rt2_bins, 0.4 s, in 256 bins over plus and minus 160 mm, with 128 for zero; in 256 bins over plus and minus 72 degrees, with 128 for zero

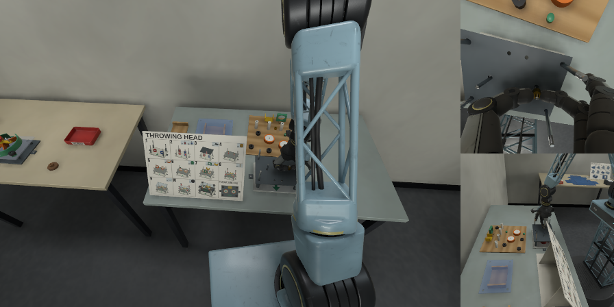R 525 -134 910, 1 -2 -100, -1 -100 2, 10, tips 0 -18 157, 30 95 176, 0 15 160, -30 98 176. Base. Camera 15 194 1714, 61 -8 -79, -12 -99 0

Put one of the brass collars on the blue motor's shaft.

0 129 128 116 128 128 128 255 128 128 128 128 128 128 128 128 128 128 128 128 128 128 128
